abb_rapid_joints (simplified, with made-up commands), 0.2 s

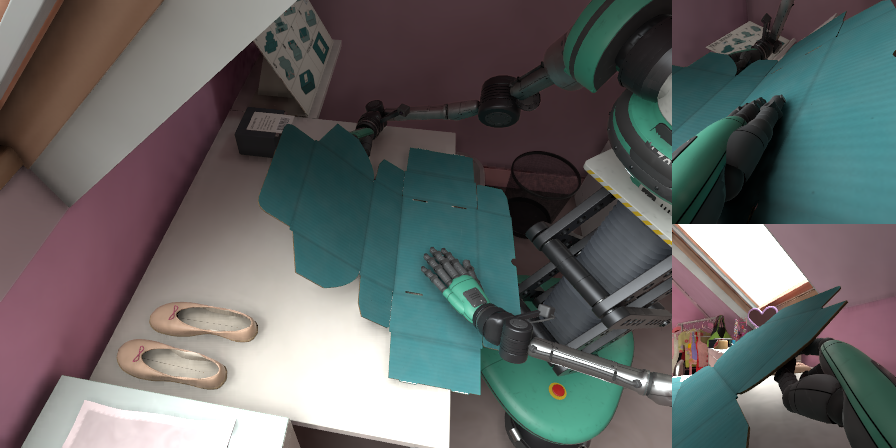R joints 14 30 32 49 118 -90 -72, 443 -429 759, 36 82 -44, 73 5 68, 0, tips 33 79 95, 28 108 122, 5 40 64, -10 38 59, -22 38 54. L joints 33 27 -65 86 96 -36 -76, 365 -84 647, 2 -41 -91, 0 91 -41, 33, tips 56 -104 74, 27 -146 93, 5 -158 96, -18 -149 92, -40 -125 82. Torso joints 218. Base. Camera 790 270 1539, -23 -57 -78, -92 40 -2
T_ROB_R: MoveAbsJ [13.7,30.1,31.6,49.3,117.5,-89.5,-72.3], v10, fine, tool0;
T_ROB_R: g_MoveTo 0.0;
T_ROB_R: Set_thumb [33.0,78.5,94.7];
T_ROB_R: Set_index [27.9,108.3,122.1];
T_ROB_R: Set_middle [5.4,40.4,63.8];
T_ROB_R: Set_ring [-10.0,37.9,59.0];
T_ROB_R: Set_little [-21.8,37.5,54.1];
T_ROB_L: MoveAbsJ [33.4,26.9,-65.4,85.7,96.1,-35.6,-76.5], v10, fine, tool0;
T_ROB_L: g_MoveTo 33.1;
T_ROB_L: Set_thumb [55.6,-103.9,74.3];
T_ROB_L: Set_index [27.0,-146.3,93.5];
T_ROB_L: Set_middle [4.5,-157.6,96.4];
T_ROB_L: Set_ring [-17.8,-149.0,91.9];
T_ROB_L: Set_little [-40.2,-125.1,81.6];
Set_torso [218.3];
Set_base [0.0,0.0,0.0];

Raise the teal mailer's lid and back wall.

T_ROB_R: MoveAbsJ [17.3,32.3,29.8,44.5,116.9,-94.8,-78.2], v100, fine, tool0;
T_ROB_R: Set_thumb [32.9,78.3,94.6];
T_ROB_R: Set_index [29.2,110.2,121.0];
T_ROB_R: Set_middle [5.4,40.4,63.7];
T_ROB_R: Set_ring [-10.0,38.0,59.0];
T_ROB_R: Set_little [-21.7,37.3,54.6];
T_ROB_L: MoveAbsJ [34.8,26.2,-67.8,83.2,95.4,-35.1,-75.3], v60, fine, tool0;
T_ROB_L: g_MoveTo 28.9;
T_ROB_L: Set_thumb [55.6,-103.9,74.2];
T_ROB_L: Set_index [26.8,-142.9,97.1];
T_ROB_L: Set_middle [4.6,-153.1,102.1];
T_ROB_L: Set_ring [-17.5,-143.6,98.4];
T_ROB_L: Set_little [-40.0,-121.3,86.7];
